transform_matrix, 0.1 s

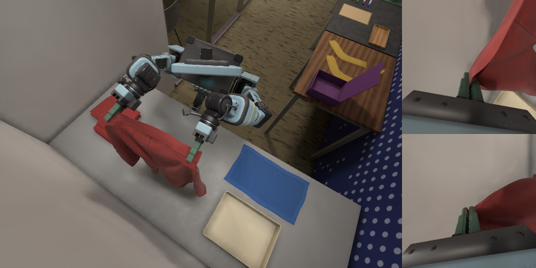R 715 -122 1326, 93 -25 -28, -29 0 -96, 3. L 710 206 1318, 93 -3 -37, -37 -3 -93, 3. Base. Camera 870 302 1907, -40 -16 -90, -45 89 4
right matrix: -0.234 -0.290 0.928 0.715 -0.969 -0.005 -0.246 -0.122 0.076 -0.957 -0.280 1.326; gripper: 0.003
left matrix: -0.017 -0.372 0.928 0.710 -0.999 -0.034 -0.032 0.206 0.044 -0.928 -0.371 1.318; gripper: 0.003
base: 0.000 0.000 0.000

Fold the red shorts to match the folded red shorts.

right matrix: -0.233 -0.304 0.924 0.717 -0.969 -0.009 -0.248 -0.122 0.084 -0.953 -0.292 1.323
left matrix: -0.009 -0.345 0.939 0.713 -1.000 -0.009 -0.013 0.209 0.013 -0.939 -0.344 1.324; gripper: 0.001
